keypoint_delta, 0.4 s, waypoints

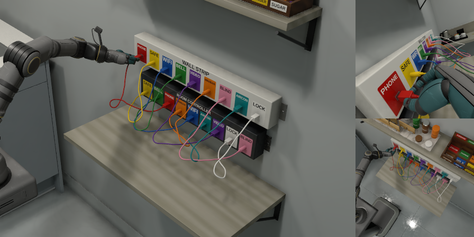R -128 862 1696, 66 38 65, 70 2 -71, 4, tips 13 27 104, 13 50 105, 6 37 53. Base. Camera 1139, 2 55 83, 100 -3 0

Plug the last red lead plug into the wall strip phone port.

R497529496513445509507444515t501509498i502489496m500500501 B500500500
